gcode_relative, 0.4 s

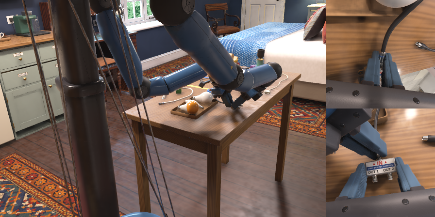R 596 35 32, -21 61 -77, 94 33 0, 54. L 581 73 26, 46 -5 -88, 85 30 43, 11. Base. Camera -383 -887 559, 49 78 -38, 84 -55 -5

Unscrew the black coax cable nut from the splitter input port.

T1 G91 G1 X0.0 Y0.0 Z0.0 A0.0 B0.0 C0.0 S44.1
T2 G91 G1 X1.2 Y1.4 Z0.5 A-5.9 B16.3 C-1.0 S6.7
